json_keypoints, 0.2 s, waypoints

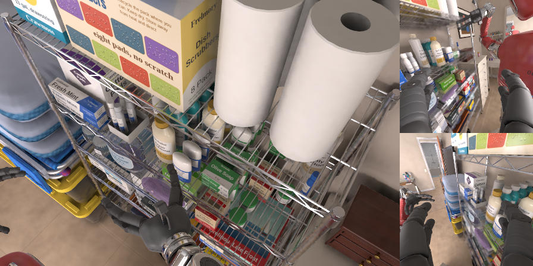R 247 -241 1454, 89 36 -29, 38 -93 -1, 126, tips 18 -74 147, 18 74 147, -18 74 147, -18 -74 147. L 358 110 1286, -23 -97 -7, -95 24 -19, 126, tips 18 74 147, 18 -74 147, -18 -74 147, -18 74 147. Camera -57 -295 2108, 55 -11 -83, -17 -98 2
{"right": {"points": [141.1, -284.0, 1488.8, 219.9, -172.9, 1454.7, 274.8, -308.3, 1453.1], "thumb": [18.4, -73.8, 146.7], "index": [18.4, 73.6, 146.7], "middle": [-18.4, 73.6, 146.7], "ring": [-18.4, -73.6, 146.7]}, "left": {"points": [385.7, 226.4, 1294.1, 288.4, 127.6, 1271.7, 427.4, 92.4, 1299.9], "thumb": [18.4, 74.0, 146.6], "index": [18.4, -74.1, 146.5], "middle": [-18.4, -74.1, 146.5], "ring": [-18.4, 74.1, 146.5]}}

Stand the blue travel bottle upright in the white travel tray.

{"right": {"points": [140.9, -283.3, 1466.2, 219.8, -172.2, 1432.0, 274.6, -307.6, 1430.5]}, "left": {"points": [385.7, 227.3, 1271.5, 288.4, 128.5, 1249.0, 427.4, 93.2, 1277.4]}}
